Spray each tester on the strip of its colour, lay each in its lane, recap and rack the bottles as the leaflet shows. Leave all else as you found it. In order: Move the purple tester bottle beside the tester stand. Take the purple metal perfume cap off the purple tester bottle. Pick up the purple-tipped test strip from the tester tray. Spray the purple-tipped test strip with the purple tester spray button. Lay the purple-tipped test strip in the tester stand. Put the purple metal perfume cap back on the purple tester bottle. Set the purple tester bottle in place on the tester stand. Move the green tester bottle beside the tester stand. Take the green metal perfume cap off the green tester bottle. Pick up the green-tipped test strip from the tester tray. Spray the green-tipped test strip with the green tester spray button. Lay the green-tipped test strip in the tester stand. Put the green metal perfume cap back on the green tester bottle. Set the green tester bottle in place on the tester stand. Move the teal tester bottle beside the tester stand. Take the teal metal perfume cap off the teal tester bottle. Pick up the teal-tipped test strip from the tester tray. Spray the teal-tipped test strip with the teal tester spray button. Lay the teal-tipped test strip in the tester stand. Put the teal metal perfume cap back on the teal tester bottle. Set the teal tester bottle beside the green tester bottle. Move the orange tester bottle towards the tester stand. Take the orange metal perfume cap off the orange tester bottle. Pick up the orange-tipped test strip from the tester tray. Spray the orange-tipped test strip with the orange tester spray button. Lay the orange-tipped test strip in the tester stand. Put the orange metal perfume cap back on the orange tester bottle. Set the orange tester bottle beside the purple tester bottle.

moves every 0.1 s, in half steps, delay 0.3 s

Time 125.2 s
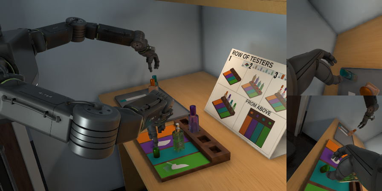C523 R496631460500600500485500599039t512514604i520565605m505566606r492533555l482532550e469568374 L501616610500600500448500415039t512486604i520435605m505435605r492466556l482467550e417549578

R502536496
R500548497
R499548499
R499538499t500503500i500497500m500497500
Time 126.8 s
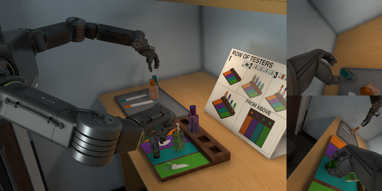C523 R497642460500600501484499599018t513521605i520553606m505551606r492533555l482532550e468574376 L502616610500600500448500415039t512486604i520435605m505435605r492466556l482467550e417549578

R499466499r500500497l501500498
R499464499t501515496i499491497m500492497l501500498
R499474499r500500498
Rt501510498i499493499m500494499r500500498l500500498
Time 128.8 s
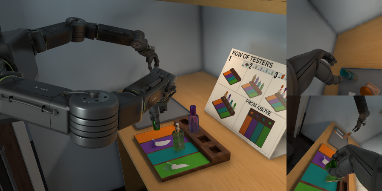C523 R502613462500600501484499599016t513523604i520552606m505551605r491536547l482535543e472561377 L501616610500600500448500415039t512486604i520435605m505435605r492466556l482467550e417549578

R538502511t502516495e510500537
R517502504
hold
Rt501511497i499494498m500495498
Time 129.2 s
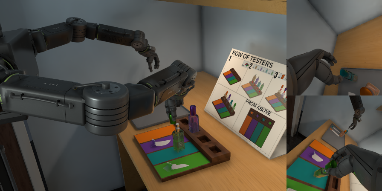C523 R516613466500600501484499599016t513523604i520552606m505551605r491536547l482535543e475562387 L502616611500600500448500415039t512486604i520435605m505435605r492466556l482467550e417549578

hold
hold
R499498499
hold
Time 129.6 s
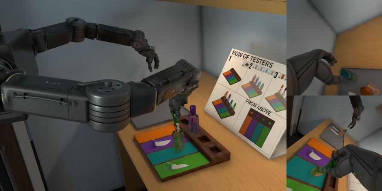C523 R517613467501600501484499599016t513523604i520552606m506551605r491536547l482535543e475562388 L502616610500600500448500415039t512486604i520435605m505435605r492466556l482467550e417549578

hold
hold
R499504499501500501500
R500512500501500504500
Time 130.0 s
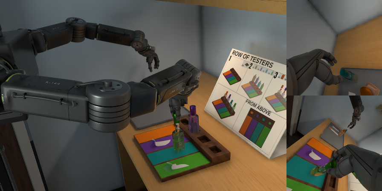C523 R517613467501600501484499599016t513523604i520552606m506551605r491536547l482535543e475562388 L502616610500600500448500415039t512486604i520435605m505435605r492466556l482467550e417549578

R501522499
R500528497
R497530497
R497530497
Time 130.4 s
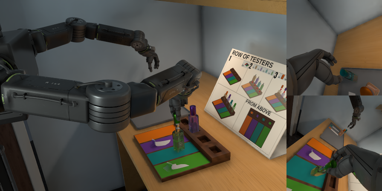C523 R518614467499600501484499599016t513523604i520552606m506551605r491536547l482535543e475563389 L502616610500600500448500415039t512486604i520435605m505435605r492466556l482467550e417549578

R497526497
R499520499
R499512499
hold
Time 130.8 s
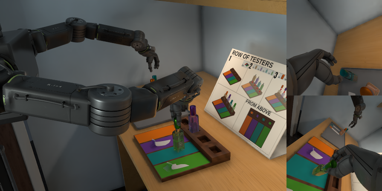C523 R518620467499600501484498599016t513523604i520552606m506551605r491536547l482535543e475566390 L502616610500600500448500415039t512486604i520435605m505435605r492466556l482467550e417549578

hold
R497498497t500509498i499495498m499496498
Rt500503499i500498499m500499499
Rt500499500i500501500m500501500
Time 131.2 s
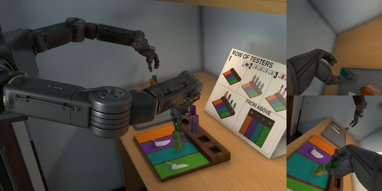C523 R518622467499600501484498599016t513523604i520552606m506551605r491536547l482535543e475567390 L501616610500600500448500415039t512486604i520435605m505435605r492466556l482467550e417549578

R499496499t500499500i500501500
R497486497t500498500i500502500m500502500
R496474496t500498500i500503500m500503500
R494464497t500495500i500507500m500507500r500499501l500500501
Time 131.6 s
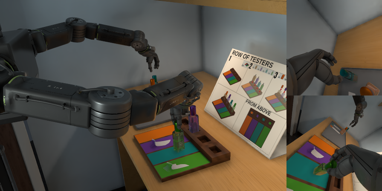C523 R518622467499600501484498599019t513521604i521553605m506552605r491536547l482535543e475567390 L502616610500600500448500415039t512486604i520435605m505435605r492466556l482467550e417549578

R494462503t500495500i499508500m500509500r501498503
R495468515t500497500r500499505l500499503
R495480527l501497504
R493496528t500501500r500500502l501499505
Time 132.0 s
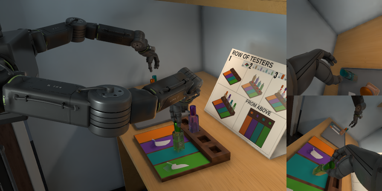C523 R517617467499600501484498599027t513518604i521558605m506557605r491535548l482535543e475565389 L502616610500600500448500415039t512486604i520435605m505435605r492466556l482467550e417549578

R493512522r500500502e506502527
R495526513
R497534503r500500502l500500502
R497528500500500500500i500499500r500500502
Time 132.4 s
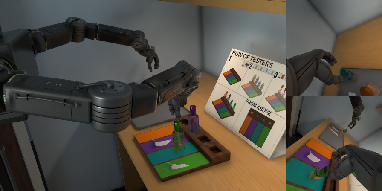C523 R517615471499600501484498599034t513516604i520563605m506562605r491534552l482533548e476564392 L502616610500600500448500415039t512486604i520435605m505435605r492466556l482467550e417549578

hold
R500526497r500500501
R502522496
R499506496
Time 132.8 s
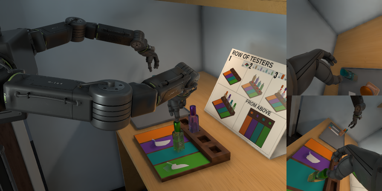C523 R516617473499600501484499599033t513517604i520562605m506562605r492534555l482533550e476564394 L501616610500600500448500415039t512486604i520435605m505435605r492466556l482467550e418549578

R499490493t499500501
R501482483
R501480472t499500501
R500490465
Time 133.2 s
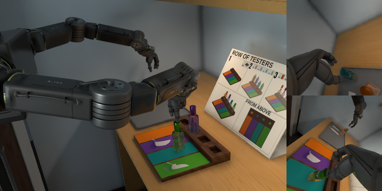C523 R517617472499600500484500599033t513517604i520562605m506562605r492534555l482533550e476564394 L501616610500600500448500415039t512486604i520435605m505435605r492466556l482467550e418549578

R500508467t501500500
R501530477t501500500
R500540489t501505500i500497500m500497500
R499534496t500506500i500495500m500495500
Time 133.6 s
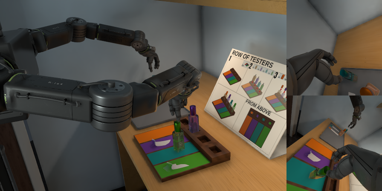C523 R517615468499600501484499599033t512516605i520562605m506562605r492534555l482533550e475564389 L501616610500600500448500415039t512486604i520435605m505435605r492466556l482467550e417549578

R497522497t500506500i500495500m500495500
R497510497t500506500i500495500m500495500
Rt500505500i500495500m500495500
Ri500495500m500495500
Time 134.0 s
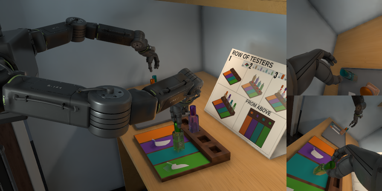C523 R518621467498600501484499599025t513521605i520558605m506559605r492534555l482533550e474567390 L502616610500600500448500415039t512486604i520435605m505435605r492466556l482467550e417549578

Rt500500499i500499500m500495500
Rt500506498i500497499m500499499
Rt501513496i499495498m499497498r500500499l500500499
R497494497t501515496i499494498m499497498r500500497l501500498e503492503
